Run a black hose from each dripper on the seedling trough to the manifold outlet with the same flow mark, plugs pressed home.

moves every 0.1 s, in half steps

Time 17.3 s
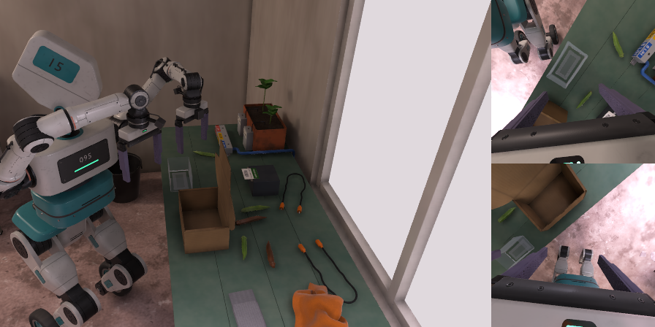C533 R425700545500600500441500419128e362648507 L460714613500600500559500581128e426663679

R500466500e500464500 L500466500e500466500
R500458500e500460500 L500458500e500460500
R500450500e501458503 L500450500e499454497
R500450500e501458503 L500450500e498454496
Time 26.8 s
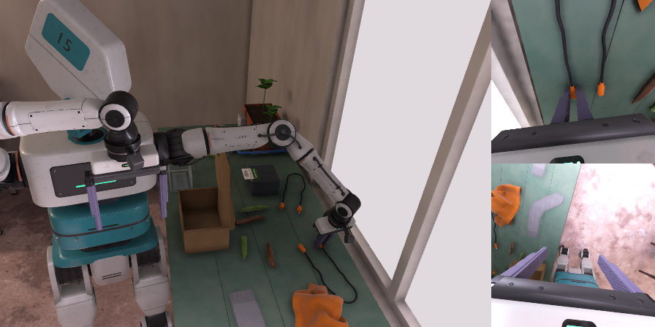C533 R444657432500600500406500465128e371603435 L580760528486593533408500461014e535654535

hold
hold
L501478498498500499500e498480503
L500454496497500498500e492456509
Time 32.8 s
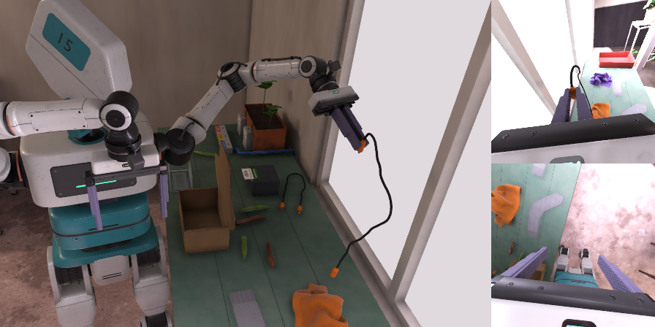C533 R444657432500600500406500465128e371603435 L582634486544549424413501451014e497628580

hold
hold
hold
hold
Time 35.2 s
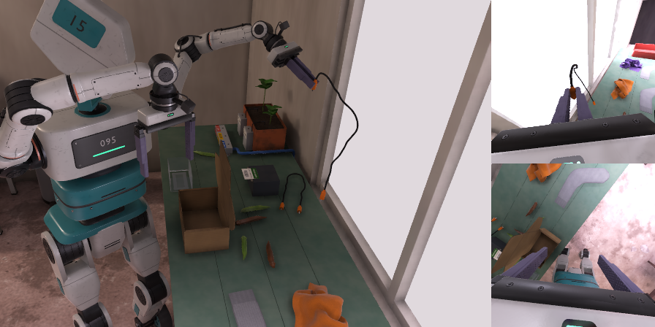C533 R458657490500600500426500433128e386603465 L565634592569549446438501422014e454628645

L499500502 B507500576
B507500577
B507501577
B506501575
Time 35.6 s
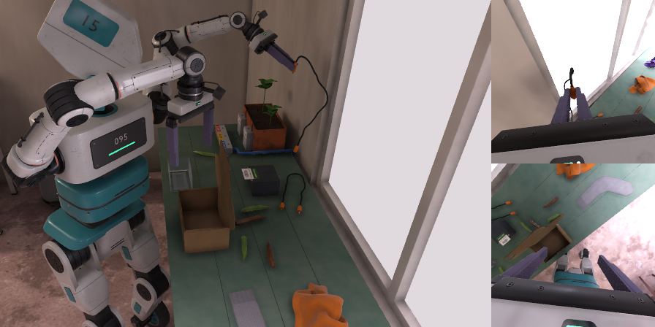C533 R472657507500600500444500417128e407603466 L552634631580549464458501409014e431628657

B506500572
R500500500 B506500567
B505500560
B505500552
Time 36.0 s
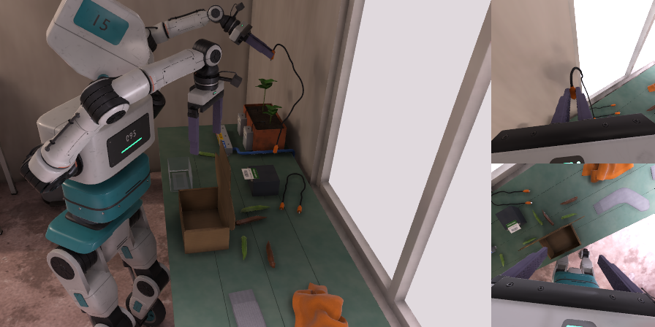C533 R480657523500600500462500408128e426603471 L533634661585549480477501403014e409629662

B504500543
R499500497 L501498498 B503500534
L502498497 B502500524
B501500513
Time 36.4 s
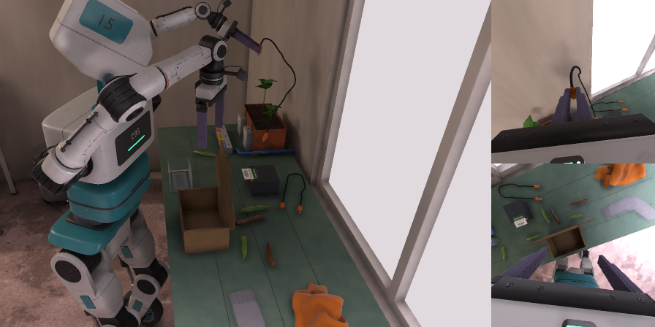C533 R482657531500600500471500404128e435603474 L523634674587549489486501401014e397628663

L504502498
hold
hold
hold
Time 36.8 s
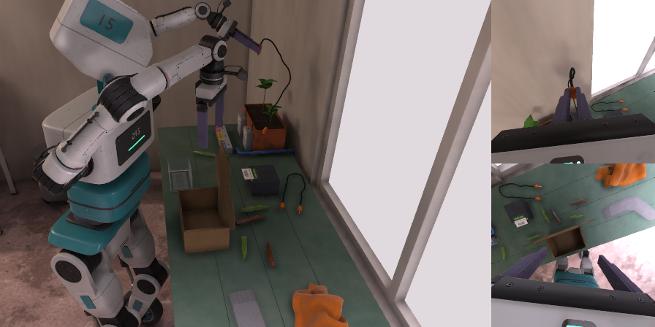C533 R482657531500600500471500404128e435603475 L523634674587549489487501401014e397628663

hold
hold
hold
hold
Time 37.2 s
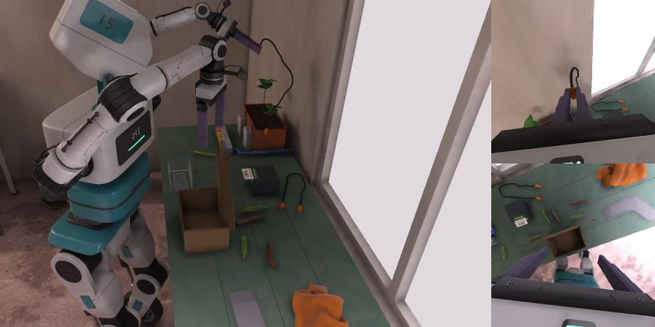C533 R482657531500600500471500404128e435603475 L523634674587549489487501401014e397628663

hold
hold
hold
hold
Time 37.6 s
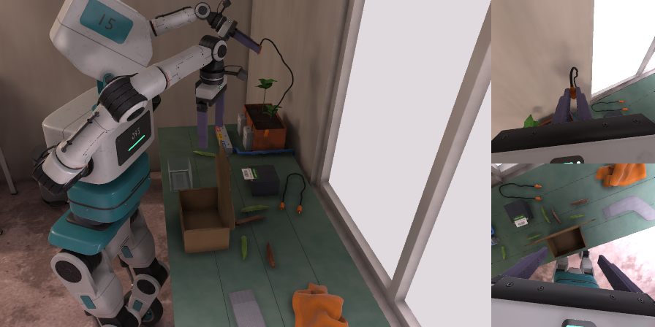C533 R482657531500600500471500404128e435603475 L523634674587549489487501401014e397628663

hold
hold
hold
hold
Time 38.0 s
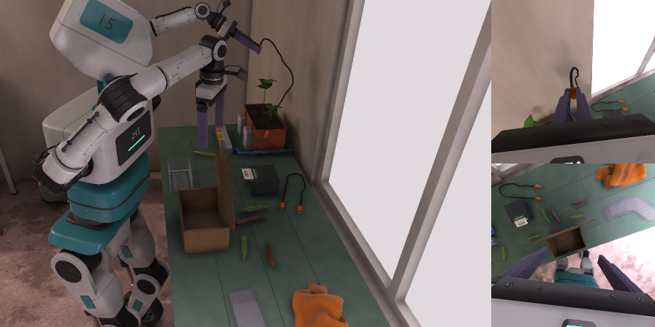C533 R482657531500600500471500404128e435603475 L523634674587549489487501401014e397628663

hold
hold
hold
hold
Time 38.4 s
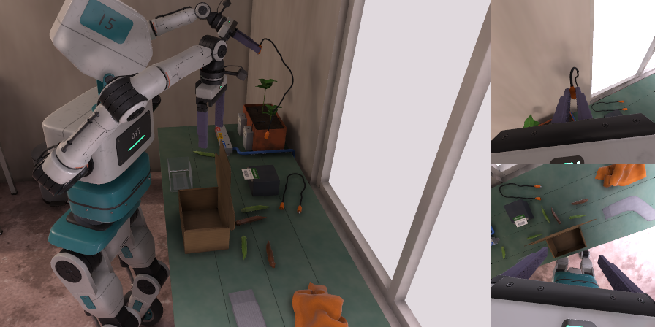C533 R482657531500600500471500404128e435603475 L523634674587549489487501401014e397628663

hold
hold
hold
hold
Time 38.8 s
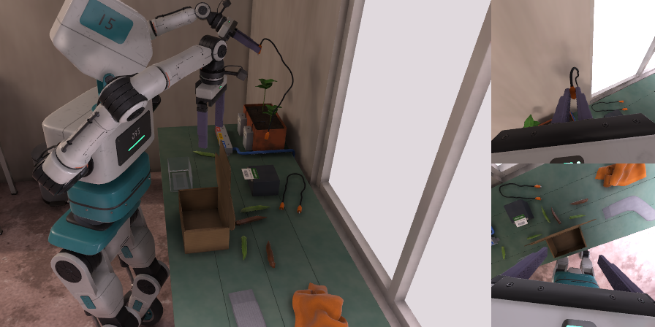C533 R482657531500600500471500404128e435603475 L523634674587549489487501401014e397628663

hold
hold
hold
hold
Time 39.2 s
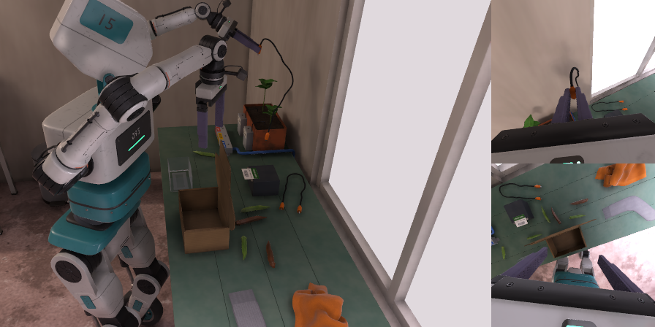C533 R482657531500600500471500404128e435603475 L523634674587549489487501401014e397628663

hold
hold
hold
hold
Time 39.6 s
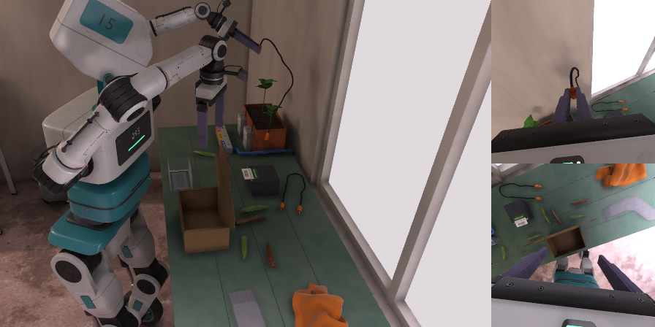C533 R482657531500600500471500404128e435603475 L523634674587549489487501401014e397628663

hold
hold
hold
hold
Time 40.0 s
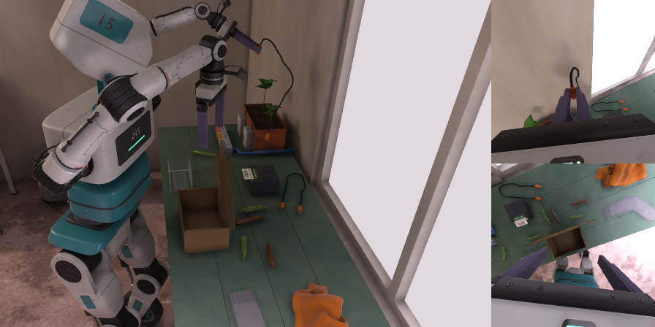C533 R482657531500600500471500404128e435603475 L523634674587549489487501401014e397628663

hold
hold
hold
hold
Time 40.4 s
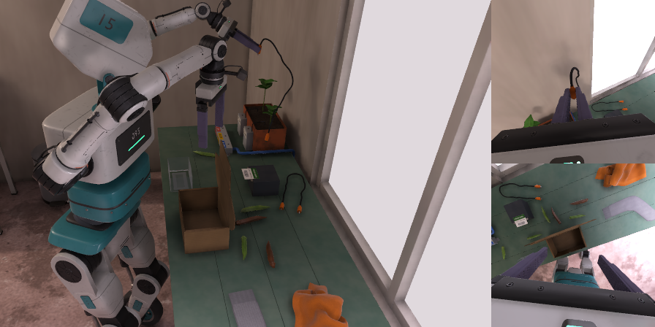C533 R482657531500600500471500404128e435603475 L523634674587549489487501401014e397628663

L504524498499500502500
L509552494500500504500
L513576491502498511500
L513596491502496520500
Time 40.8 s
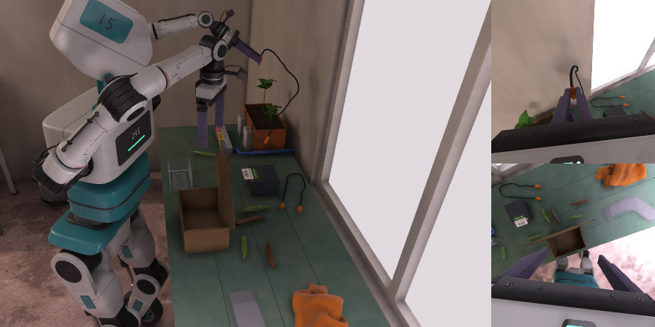C533 R482657532500600500471500404128e435603475 L525647672583554490488501401014e397629664

L503614492501496529500
L488626497502494534500
L463624505504494538500
L442616513505494541500
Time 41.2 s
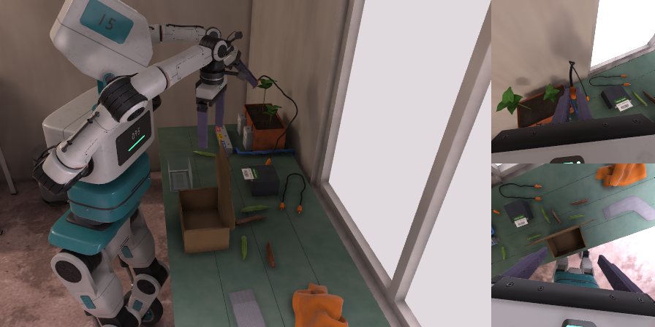C533 R483657531500600500471500404128e435603475 L520674672566575494492500400014e401624662

L429608526504494538500
L426600541502492530500
L447586564502494501500e471524505
L472574584501494472500
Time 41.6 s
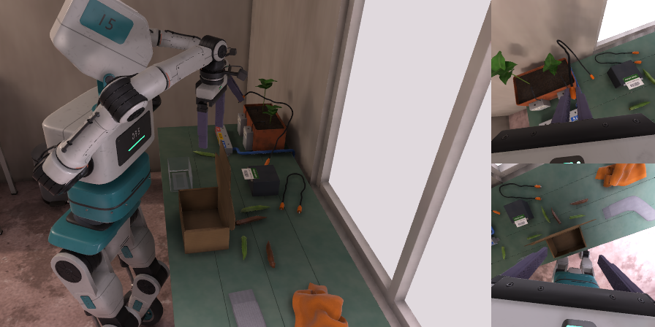C533 R483657531500600500471500404128e435603475 L507695684559581498496501400014e399624662

L493562600499494457500
L506554606500494455500
L513550603501494461500
L513546598501494465500
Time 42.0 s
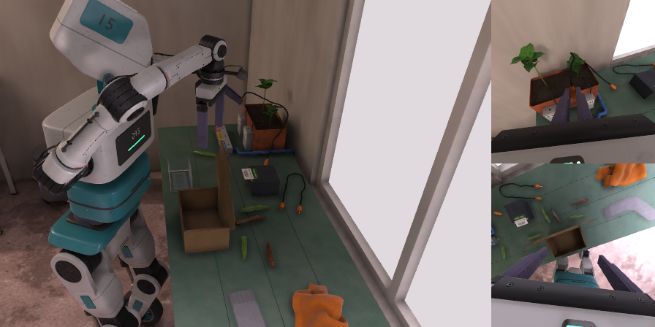C533 R482657531500600500471500404128e435603475 L509707706582558500500500400014e390652668

L511546597502494468500
L510550596500494469500
L508554584501496472500
L507556564501496479500
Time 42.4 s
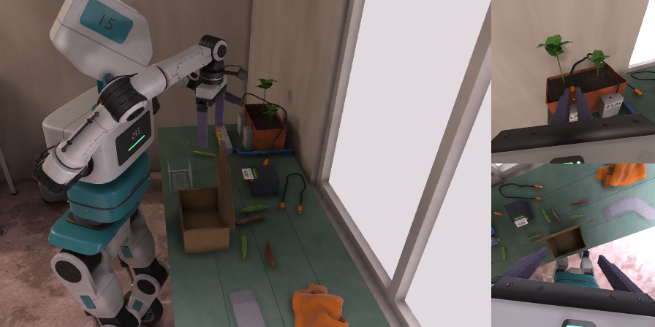C533 R482657532500600500471500404128e435603475 L511719725592538503503500400014e396680669

L505552541501496487500
L503546518500498493500e531554489
L501530506e516536489
L499512502e507512497
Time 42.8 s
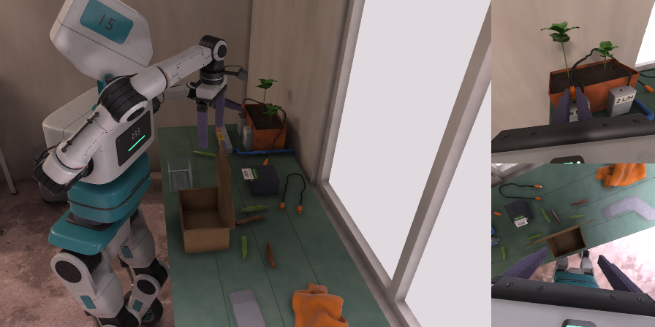C533 R482657531500600500471500404128e435604475 L511727729594534504504500400014e404692667

hold
hold
hold
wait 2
L502506501501500498500
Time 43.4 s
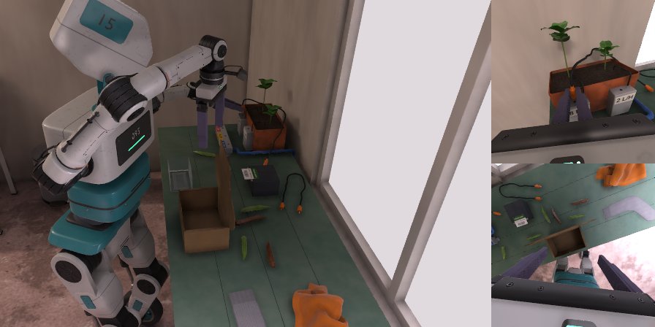C533 R482657531500600500471500404128e435603475 L511727729594534504504500400014e404692667

L502514501500500496500
L502518501
L500516500
L499514502501498503500
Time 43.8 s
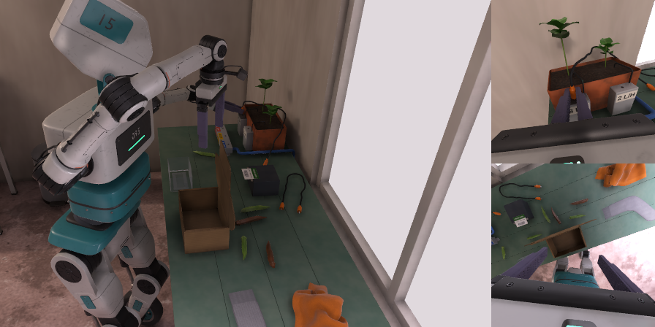C533 R482657531500600500471500404128e435603475 L512731729595532504504500400014e406694666

L496516502500498504500
L494524501498500506500
L493534503499500509500
L492540502
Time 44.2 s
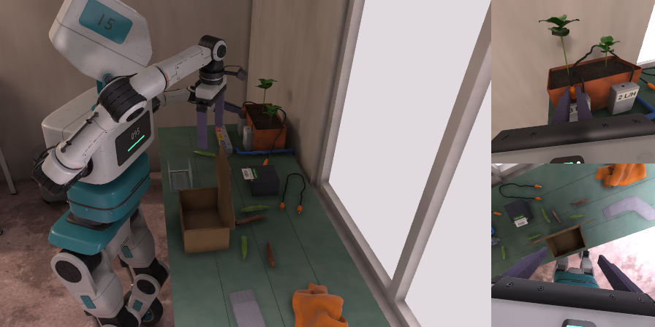C533 R482657531500600500471500404128e435603475 L512732730594533505505500400014e407695666

L491544504498500511500
L491544504
hold
hold
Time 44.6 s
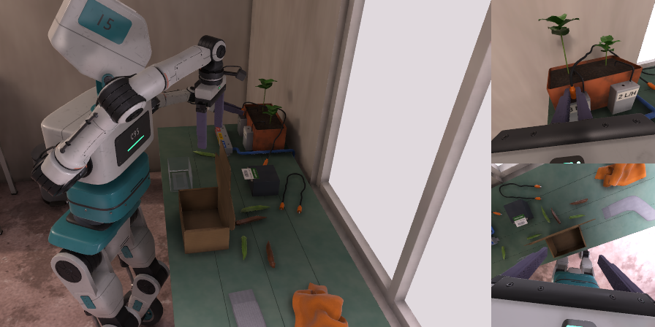C533 R482657531500600500471500404128e435603475 L512732730595532504505500400014e407695666

L491542504500500512500
hold
hold
L492528502499500509500
L494516501500500504500
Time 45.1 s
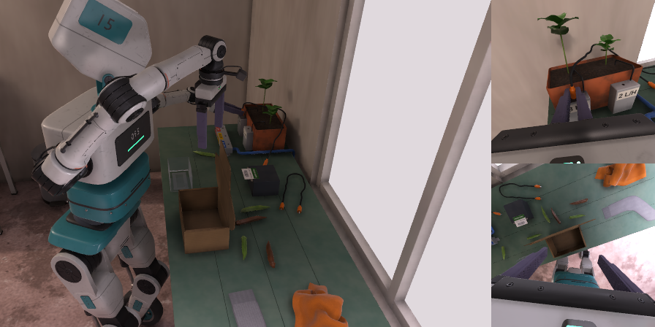C533 R482657531500600500471500404128e435603475 L512733730595532505505500400014e407696666

L497504501499500502500
L500496500500500500500
hold
hold
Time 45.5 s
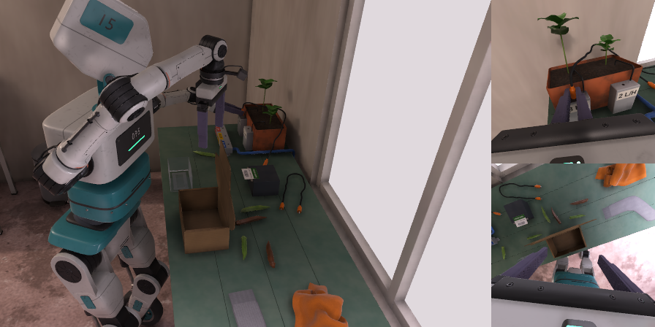C533 R483657532500600500471500404128e435604475 L512733730594532504505500400014e406696666

L500494500500500500513
hold
hold
hold
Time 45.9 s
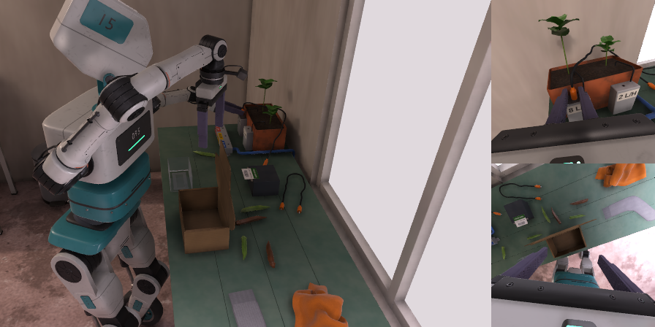C533 R482657531500600500471500404128e435603475 L512731730595532504505500400027e406695666

hold
hold
hold
L498502499
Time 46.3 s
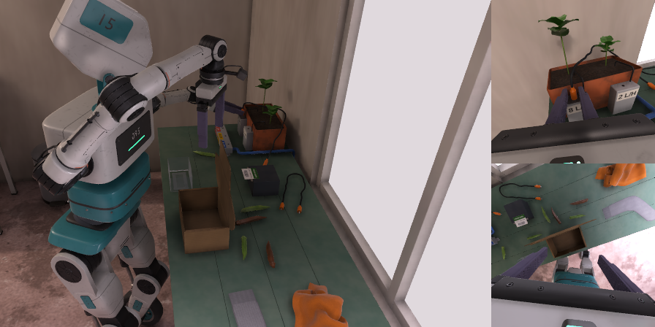C533 R482657531500600500471500404128e435603475 L512732730595532504505500400027e406695666

hold
hold
hold
L477496499
L453486499503502499500
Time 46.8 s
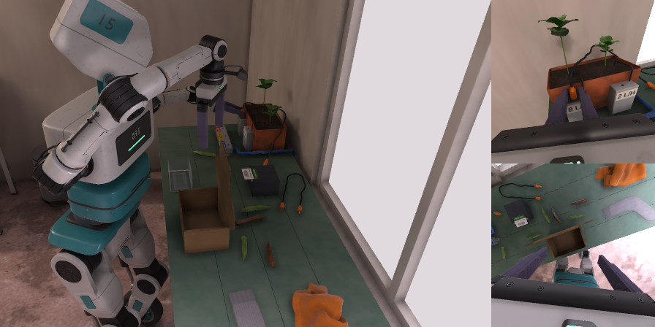C533 R483657531500600500471500404128e435603475 L510731729594532504505500400027e404695666

L438470496517510504500
L437458488535522505513
L452458464554536508500
L471464441566544511500
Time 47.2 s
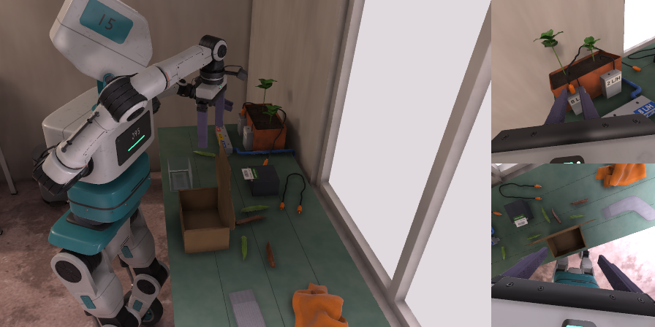C533 R482657531500600500471500404128e435603475 L497724726593536498488525404039e394691664

L491476428571550512500
L504490427570552509500
L512500429568554508500
L513508432568554508500
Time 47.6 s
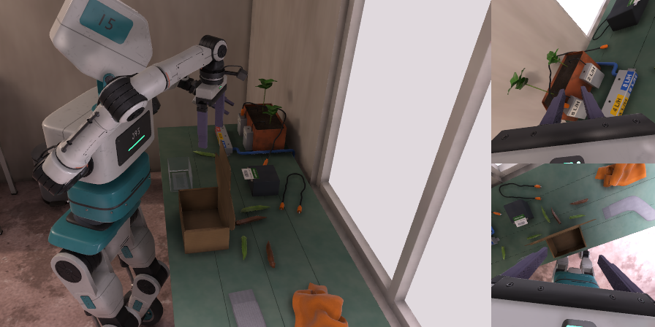C533 R482657531500600500471500404128e435603475 L497721710587548486454567442040e388688663

L514514438568556505500
L513516439564558503500
L514518440562560504500
L515520443562562504500
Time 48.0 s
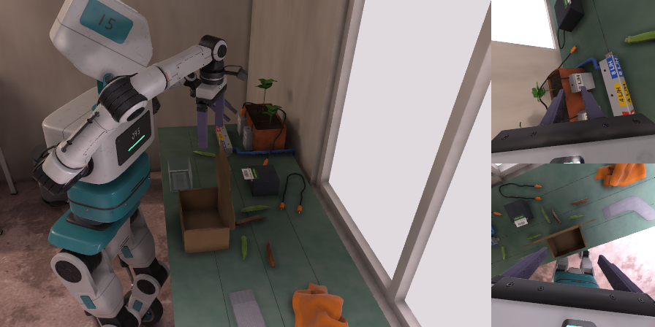C533 R482657531500600500471500404128e435603475 L500724696576560477439579505040e390686664

L514520445560564503500
L513520446558566502500
L513520449556566502500
L513518449556566502500
